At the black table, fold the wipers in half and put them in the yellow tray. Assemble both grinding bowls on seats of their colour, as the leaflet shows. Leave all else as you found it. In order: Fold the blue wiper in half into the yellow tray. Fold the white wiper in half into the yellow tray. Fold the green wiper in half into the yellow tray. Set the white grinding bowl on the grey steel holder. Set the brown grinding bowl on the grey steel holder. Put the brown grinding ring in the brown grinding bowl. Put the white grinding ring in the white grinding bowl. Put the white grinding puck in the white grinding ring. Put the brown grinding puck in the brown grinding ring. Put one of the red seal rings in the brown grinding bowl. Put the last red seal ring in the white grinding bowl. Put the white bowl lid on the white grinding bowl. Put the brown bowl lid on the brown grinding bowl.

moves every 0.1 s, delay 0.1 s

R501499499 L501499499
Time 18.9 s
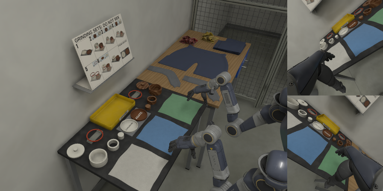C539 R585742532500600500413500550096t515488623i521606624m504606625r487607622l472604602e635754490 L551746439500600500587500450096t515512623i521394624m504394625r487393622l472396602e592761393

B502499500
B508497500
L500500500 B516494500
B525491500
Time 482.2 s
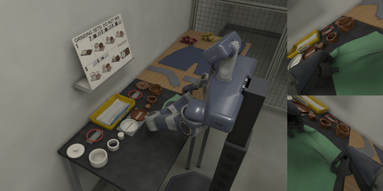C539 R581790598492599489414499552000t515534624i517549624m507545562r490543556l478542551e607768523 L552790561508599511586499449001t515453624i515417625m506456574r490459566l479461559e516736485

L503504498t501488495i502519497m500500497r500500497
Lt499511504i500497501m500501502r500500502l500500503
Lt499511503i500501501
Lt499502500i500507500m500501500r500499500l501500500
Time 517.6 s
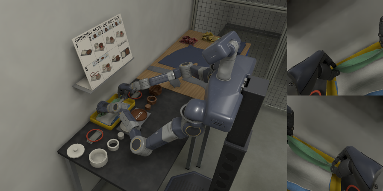C539 R458775585461592503419464546000t515534624i517549625m507545562r490543556l478542551e575721591 L434774546478592533581536454000t514464625i517450625m506455563r490457556l478458551e499741444

R507505496498500498500 L506505497498501498500
R507505496499500498500 L507505496498501498500
R507505496499500497500 L507504496499500498500
R506505496499500497500 L506505496499500498500
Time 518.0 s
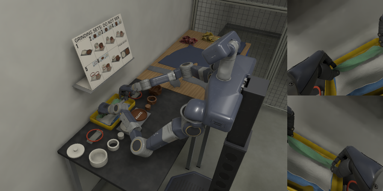C539 R461777583464593501418467547000t515534624i517549625m507545562r490543556l478542551e576722591 L437777544481593531582532453000t514464625i517450625m506455563r490457556l478458551e500742443

R506504497499500498500 L506505496499500498500
R506504497499500498500e499497501 L506505497499500498500
R505504497499500498500e498497501 L505504497499500498500
R504503497499500499500e498499500 L504502498499500498500
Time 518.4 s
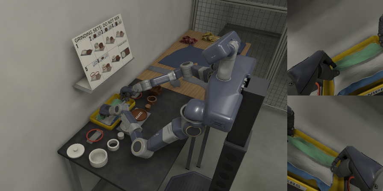C539 R463780582467594500417471547000t515534624i517549625m507545562r490543556l478542551e576721592 L439779543484594529583529452000t514464625i517450625m506455563r490457556l478458551e501743442

R503502498499500499500 L503501498
hold
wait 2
R501499499
hold
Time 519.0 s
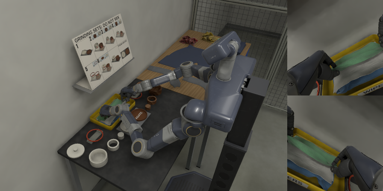C539 R464781582468595499417473548000t515534624i517549625m507545562r490543556l478542551e576720592 L440780542485595529583527452000t514464625i517450625m506455563r490457556l478458551e501743442

L500499499
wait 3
R502499499 L502499499
R502499498
R503499498500500501500 L503499498500500501500
R504498497 L503498498
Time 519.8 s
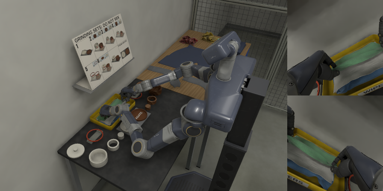C539 R464780581468595499417472548000t515534624i517549625m507545562r490543556l478542551e577721592 L440780542485595529583528452000t514464625i517450625m506455563r490457556l478458551e501743442

R505498497501500501500 L503498498501500501500
R504498498501500501500 L504498498
R504498497500500501500 L504498498500499501500
R504498497501500501500 L503499497500499501500
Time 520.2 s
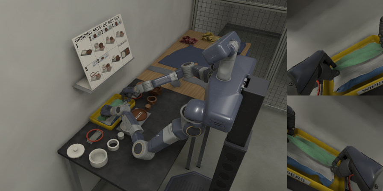C539 R466780581466594499417471548000t515534624i517549625m507545562r490543556l478542551e579722592 L441780542484594530583529452000t514464625i517450625m506455563r490457556l478458551e502744441

R504499497501500501500 L503499498
R504499498500500501500 L503498498501500501500
R503499498
R503499498 L502499499
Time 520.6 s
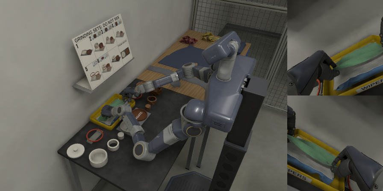C539 R467780580465594500417469548000t515534624i517549625m507545562r490543556l478542551e580723593 L442779541482594530583531453000t514464625i517450625m506455563r490457556l478458551e503746440

R502499499
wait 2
L501499499
hold
Rt501509497i501494498m500500501r499500501 Lt502488496i502510496m500500501r499500501
Rt501501499i500505501m500499505r500498503l500499501 Lt501497498i500498500m500501505r500502503l501502502
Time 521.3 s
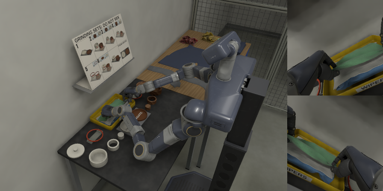C539 R467779580465594500417469547000t515534624i517549625m507545562r490543556l478542551e581724593 L442779541482594530583531453000t514464625i517450625m506455563r490457556l478458551e503746440

Rt500493500i498516501m500499506r500499505l501498506 Lt500508499i498485500m500499507r500501505l500501504
Rt500489501i498519501m500498508r500499505l500498505 Lt501511499i498481500m500501509r500501505l500501505
Rl500499503 Lt500512500i498483500m500502505r500501504l500501504
Ri499507500m500499504r500500502l500500502 Lt500506500i499492500m500501504r500500502l500500502
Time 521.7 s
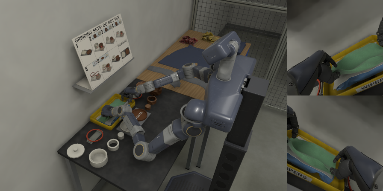C539 R467779580465594500417469547012t515527624i515566626m507543570r490541562l478539556e581724593 L442779541482594530583531453012t515472624i516435625m506456572r490459561l478460556e503746440

Rr500500502 Lr500500502l500500502
Rm499501502r500500502l501500502 Lr500500502
Rr500500502 Lr500500502l501500502
Rl500500502 Li500501500r500500502
Rr500499501
Rr500499501l500500501 Lr500501501l500501501
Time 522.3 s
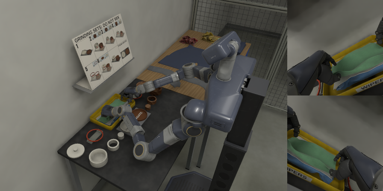C539 R467779580465594500417469547018t515524625i515570626m506543574r490541565l478539559e581724593 L442779541482594530583531453018t515476624i515430625m506456574r490459565l479460559e503746440

Rr500499501
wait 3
R501498499 L502499499
R502497499 L503498498
R503496498501500501500 L505496497500501501500e498498497
R505496497 L507495496
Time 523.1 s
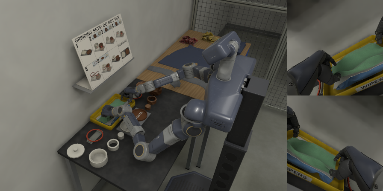C539 R468779579465594500418469547018t515524625i515570626m506543574r490540566l478539560e581723593 L443779541482594530583531453018t515476624i515431625m506456574r490460566l478461560e503746439

R506495496 L507495495
R507494496 L508495495
R507494496 L508494495
R508494495 L508494495
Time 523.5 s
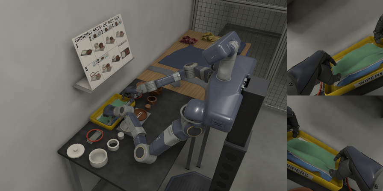C539 R470777578464593500418468547018t515524625i515570626m506543574r490540566l478539560e583724594 L446777539482594530582531453018t515476624i515431625m506456574r490460566l478461560e504747437

R508494495 L508494495
R507495496e502494503 L509494495
R507495496500500499500e501493503 L509495494499500499500
R506494496 L509495495
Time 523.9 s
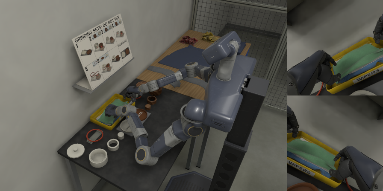C539 R473774576464593501418468547018t515524625i515570626m506543574r490540566l478539560e585723595 L449774537482594530582531453018t515476624i515431625m506456574r490460566l478461560e506748435

R506494496 L508494496
R506493497499500499500 L508493495
R506493497 L507493495499500499500
R506492497 L506493496
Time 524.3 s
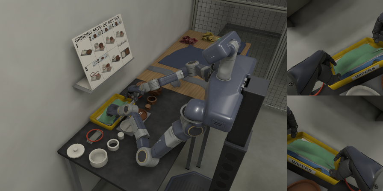C539 R475772575466594500417470548018t515524625i515570626m506543574r490540566l478539560e586721596 L453772535483594529583530452018t515476624i515431625m506456574r490460566l478461560e507749433

R505491496499500499500 L506492497500500499500
R505491496 L506491497500500499500
R505491496500499499500 L506490497499500499500
R505491497500500498500 L505489497499500499500
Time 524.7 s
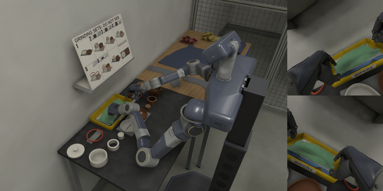C539 R478769574467594499417471548018t515524625i515570626m506543574r490540566l478539560e587720597 L455768534484594529583528452018t515476624i515431625m506456574r490460566l478461560e507748432

R505490497499500498500 L505490497499500498500e493494499
R505489497 L504490497
R505489498499500499500e499490503 L504490497499500499500
R504489498e497490502 L503489498499500499500
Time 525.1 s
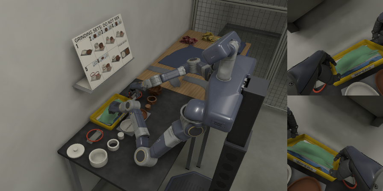C539 R479764573469595498416474548018t515524625i515570626m506543574r490540566l478539560e588717598 L457764533486595527584526452018t515476624i515431625m506456574r490460566l478461560e504747432

R503490498499500498500e497491502 L503489499500500498500
R502490498e497490502 L503489499499500498500
R502489498499500499500e497491501 L502489499
R502489498499500499500 L502489499499500499500
